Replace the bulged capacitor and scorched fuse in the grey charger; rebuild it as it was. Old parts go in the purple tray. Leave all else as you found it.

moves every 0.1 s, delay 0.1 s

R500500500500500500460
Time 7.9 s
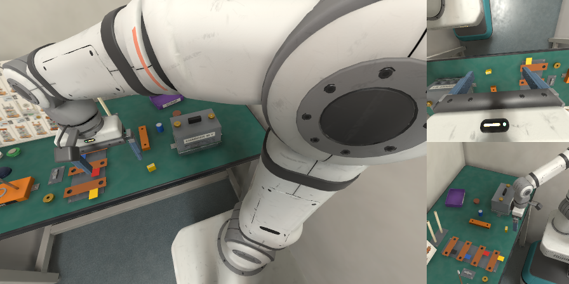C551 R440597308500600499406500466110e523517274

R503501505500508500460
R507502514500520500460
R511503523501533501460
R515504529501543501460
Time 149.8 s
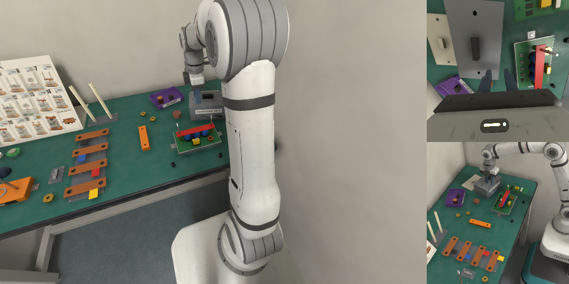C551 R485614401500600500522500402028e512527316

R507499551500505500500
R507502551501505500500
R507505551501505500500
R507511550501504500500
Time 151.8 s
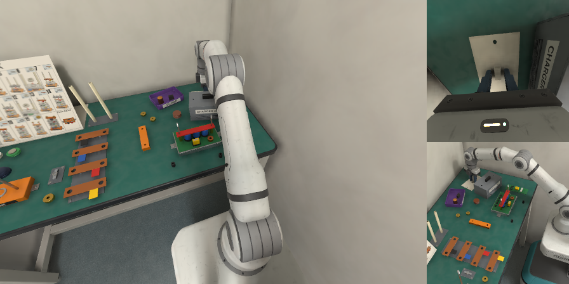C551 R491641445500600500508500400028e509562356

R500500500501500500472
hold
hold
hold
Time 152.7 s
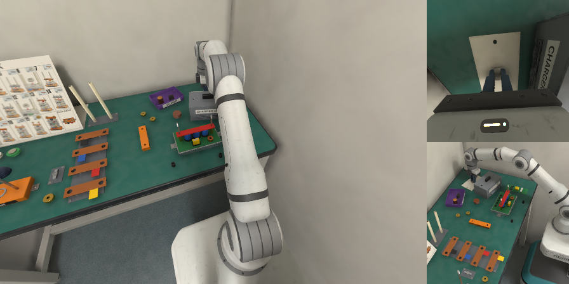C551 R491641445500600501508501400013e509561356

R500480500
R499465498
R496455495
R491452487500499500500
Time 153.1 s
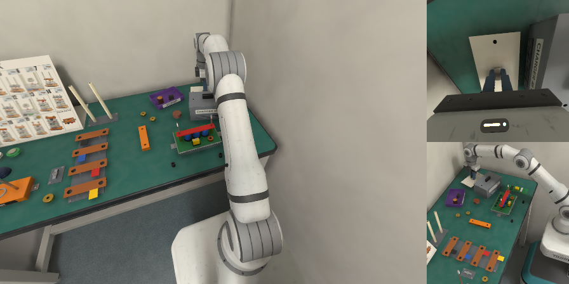C551 R491630444500600501508501400013e509560354

R485455479499498500500
R480461471499497500500
R477468466500496500500
R477475461500496500500
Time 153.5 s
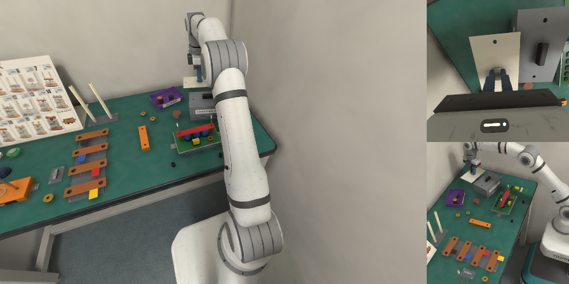C551 R484612434500600500512500401013e507550346

R478481457500496500500
R481488453500496500500
R485493450499495500500
R491495448499495500500
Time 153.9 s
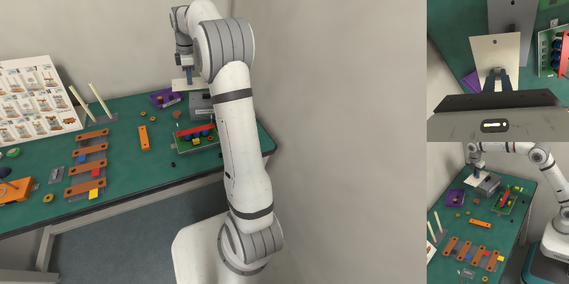C551 R475606415500600501518501402013e506537330

R496496448499495500500
R502496448500495500500
R507496448500495500500
R512496449499495500500
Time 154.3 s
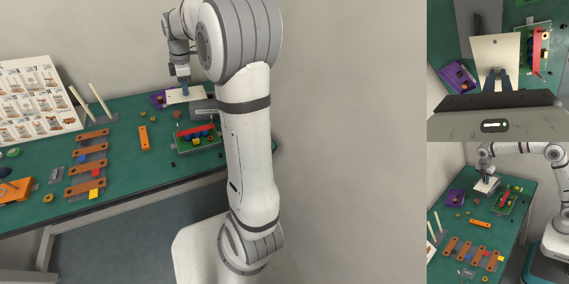C551 R474604393500600501525501403013e509526312

R517496450499495500500
R520498452499496500500
R520501456500497500500
R514510470500497500500
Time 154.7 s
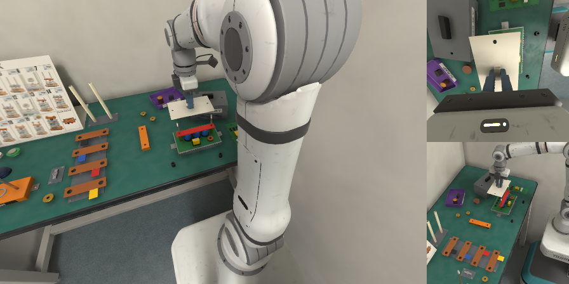C551 R481603372499600501532501405013e516519293

R507518486
R502515497
hold
R500500500
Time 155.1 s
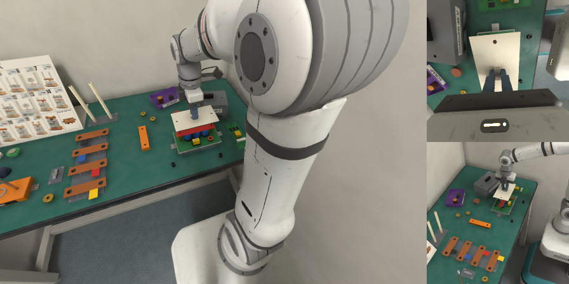C551 R484609366500600500534501406013e519518286

hold
hold
hold
R500503500
R500506501
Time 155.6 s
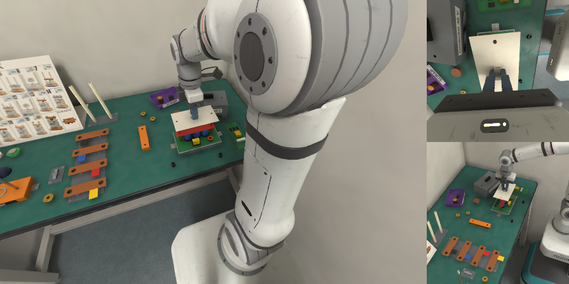C551 R484609366500600500534501406013e519518286

R500506501
R500507500
R500516499
R500524500
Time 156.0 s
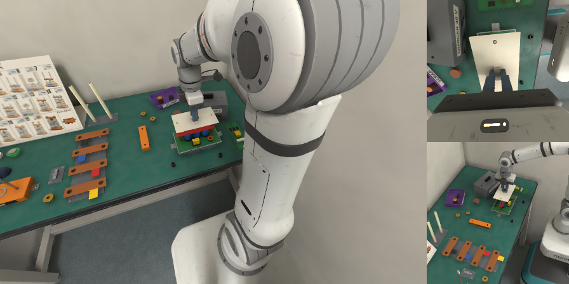C551 R484612366500600500534501406013e519518287

R500518500
R500507500
hold
hold
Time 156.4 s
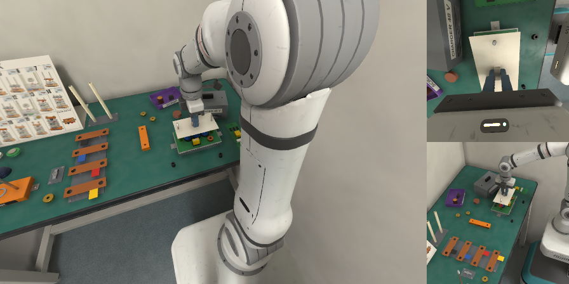C551 R484619366500600501533501406013e518518290

R500508500
R500515500
R500516500
R500512500
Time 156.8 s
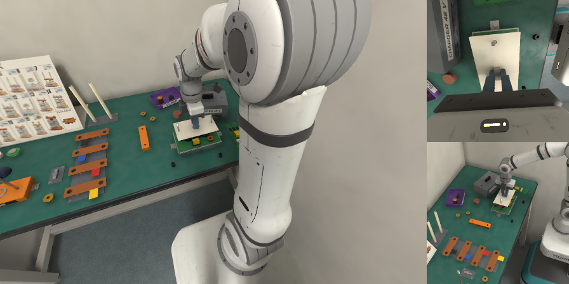C551 R484622366500600500533501406013e517519291

hold
R500502500
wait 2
R500502500499500499514
R500501500
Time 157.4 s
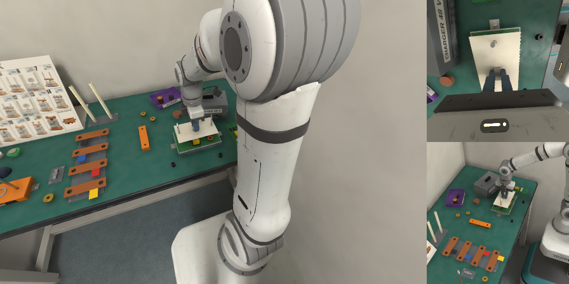C551 R484625366500600501533501406013e516519293

R500499500
R500494500501500500500
R501483500
R503475497
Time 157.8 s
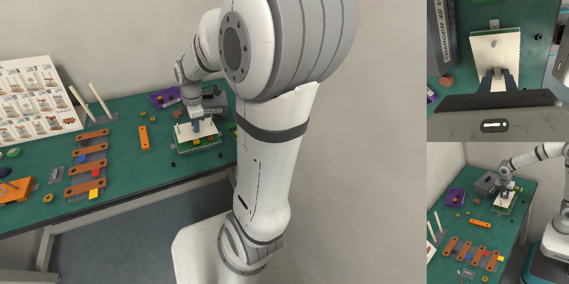C551 R484624366500600500534500406027e516519293

R516480486500499500500
R530493474500497500500
R538506468500496500500
R539515467500496500500
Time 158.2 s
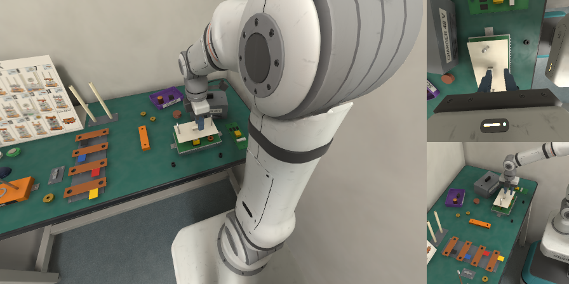C551 R491617360500600500535501406027e521517283

R536524468499496499500
R532529472499497499500
R521531483
R510528492500499500500
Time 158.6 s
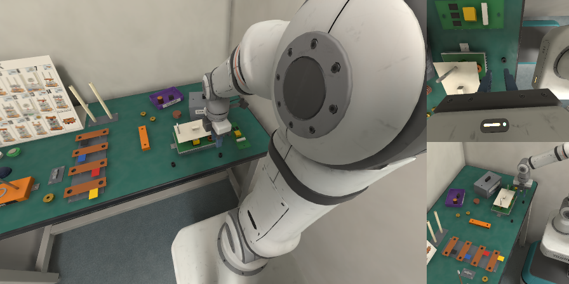C551 R506626347500600500541500409027e525517272

R502518498
hold
hold
R500499500
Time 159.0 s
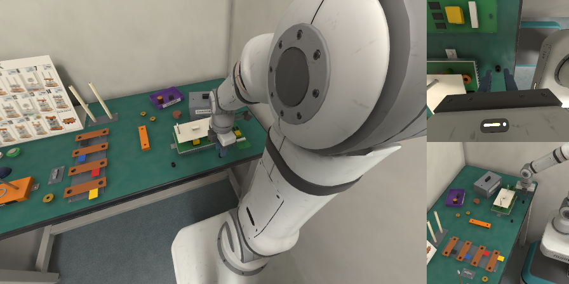C551 R508634345500600500541500409027e525517275

R500501500
R500507500
R500513500
R500516500
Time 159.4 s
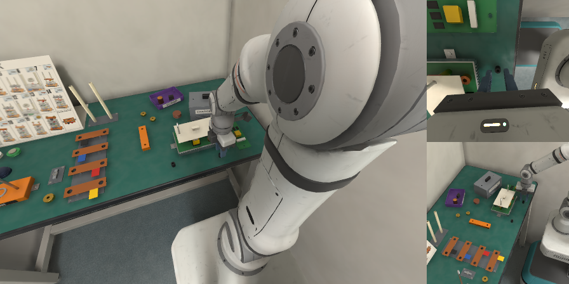C551 R508636345500600500541500409027e524517276

R500515500
R500509500
hold
hold
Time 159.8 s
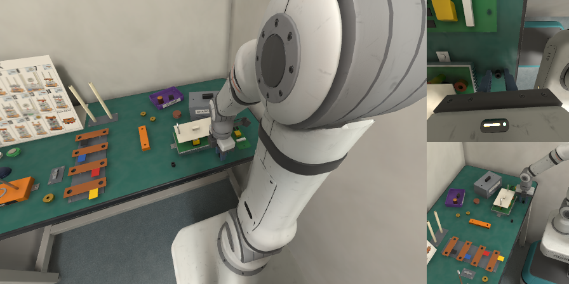C551 R508641345500600500541500409027e523517281

R500500500500500500473
hold
hold
hold
hold
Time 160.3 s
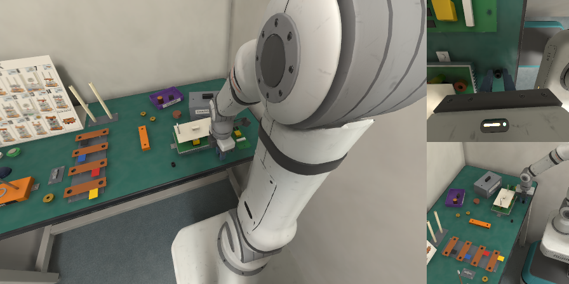C551 R508641345500600500541500409017e523517281

hold
hold
hold
R500492500
R500482500
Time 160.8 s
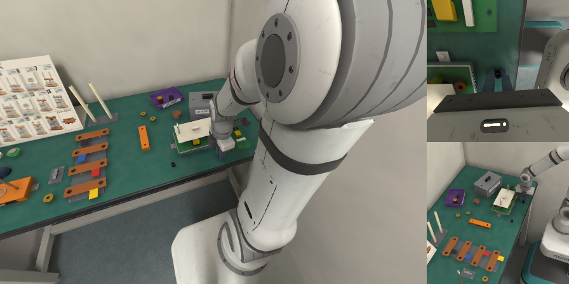C551 R508641345500600500541500409014e523517281

R500469501
R499460504
R497456511500501500500
R494457518500502500500
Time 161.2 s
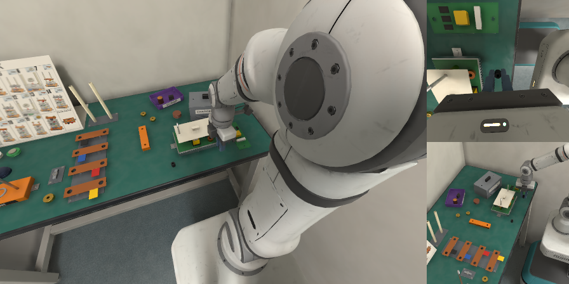C551 R508627346500600500541500409014e525517272

R491463527500503500500
R488469534500503500500
R487474539500503500500
R487477539500503500500
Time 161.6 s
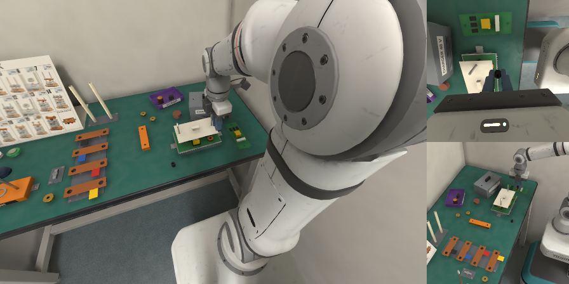C551 R504612358500600500537500407014e525517274

R489484533500503500500
R492490525500503500500
R496496513
R499499504
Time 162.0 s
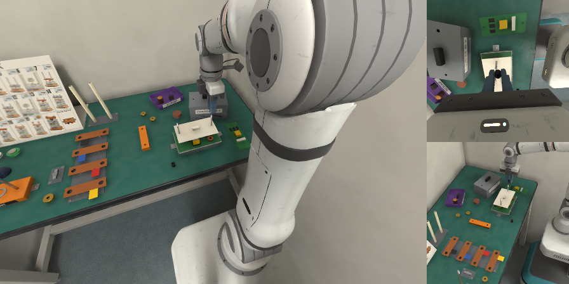C551 R500605371500600500533500406014e522518285

hold
hold
R499509500
R499517500
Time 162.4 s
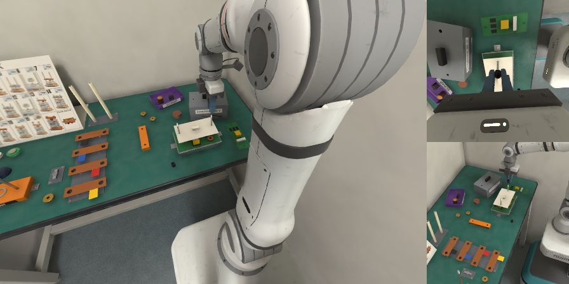C551 R500606372500600500533500406014e522518286

R499517500
R500513500
R500519500
R500526500
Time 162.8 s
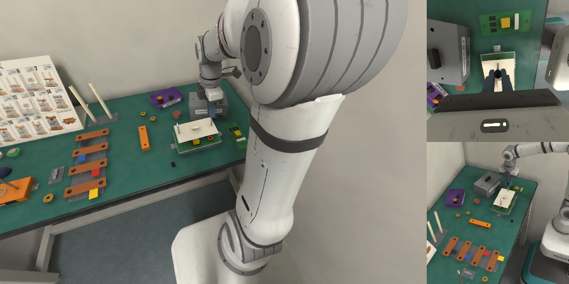C551 R499613372500600500533500406014e521518289

R500519500
hold
hold
hold
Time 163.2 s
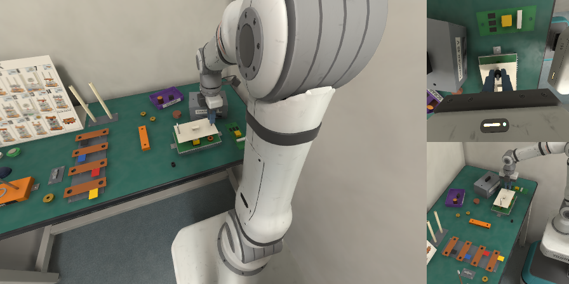C551 R499619372500600500533500406014e520519292

R500507500
R500514500
R500516500
R500512500
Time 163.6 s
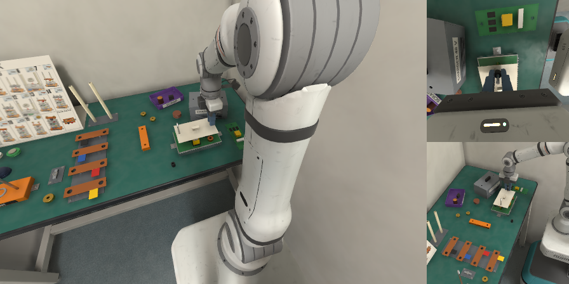C551 R499623372500600500533500406014e520519293

R500506500
hold
hold
R500502500500500500513
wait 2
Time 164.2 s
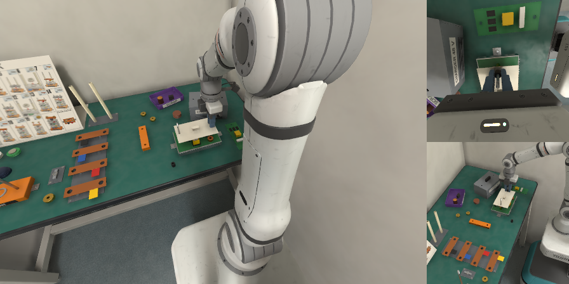C551 R499625372500600500533500406014e519519294

hold
hold
hold
R500493500
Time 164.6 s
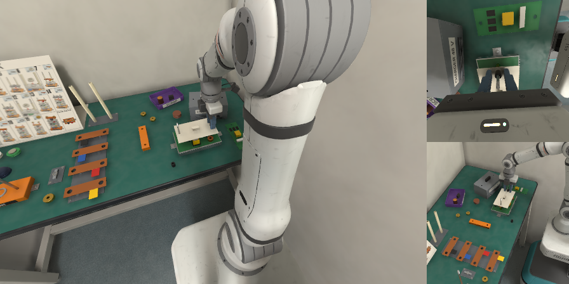C551 R499625372500600500533500406027e519519295

R500480500
R500466500
R500455499
R493461492500498500500
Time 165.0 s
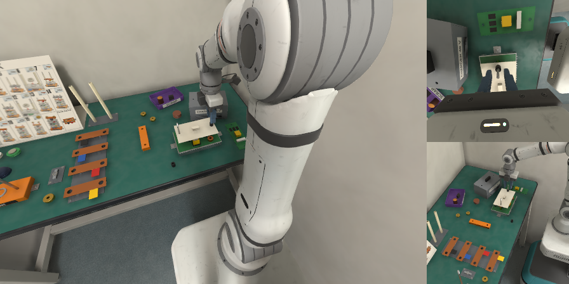C551 R499615372500600500533500406027e520518291

R481481479500495500500
R471501470500493500500
R467514465500493500500
R466520464500492500500
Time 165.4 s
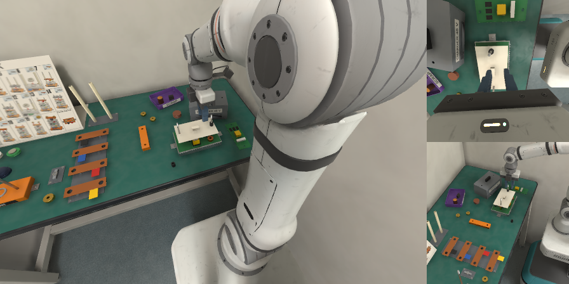C551 R491609362500600500540500408027e522517282

R466522464499492500500
R466521464499492501500
R466521464500492501500
R467524465500492501500
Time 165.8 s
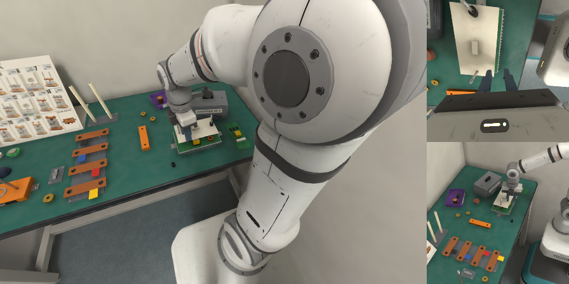C551 R476618347500600500551500414027e522517278

R469529469500493500500
R477531477499495500500
R487530486499497501500
R495523494
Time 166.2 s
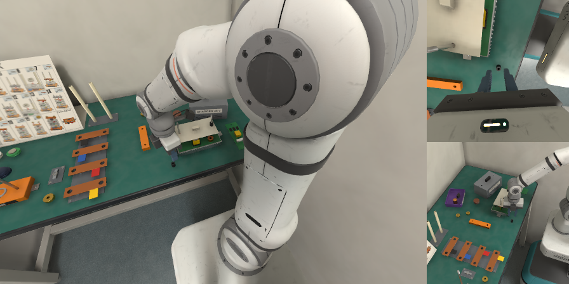C551 R465630335501600500558500419027e518517281

hold
R500502500
hold
hold
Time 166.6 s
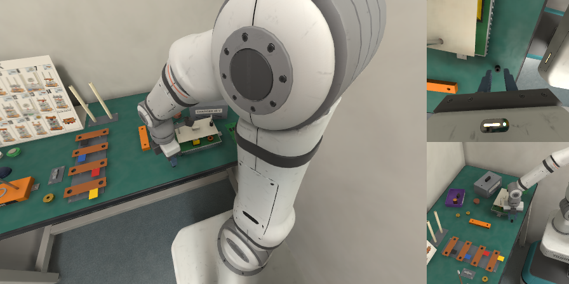C551 R464634334500600500559500419027e516518283

R499507500
R500514500
R500517500
R500515500
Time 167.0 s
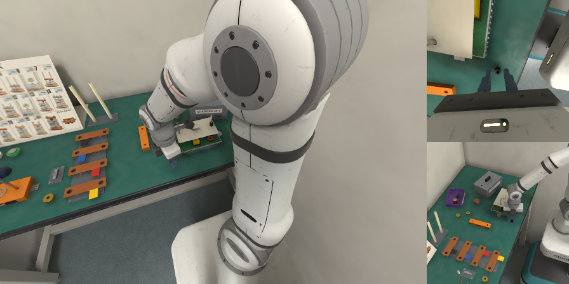C551 R464638334500600500558500419027e514518284

R500509500
hold
hold
R500499500500500500473
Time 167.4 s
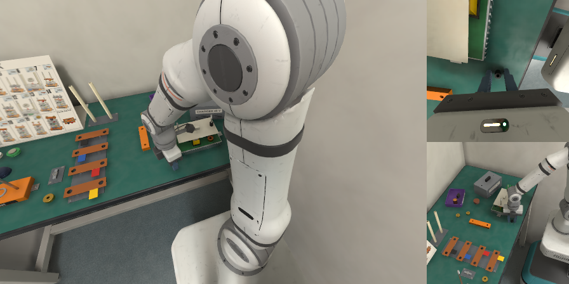C551 R464641334500600500558500419027e512519287

R500500500
hold
hold
hold
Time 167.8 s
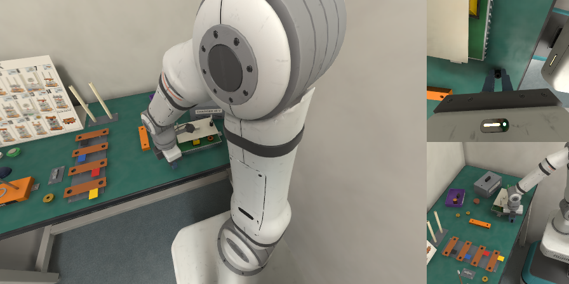C551 R464641334500600500558500419014e512519287

hold
R500492500
R500483500
R500470501
R501461504500501500500
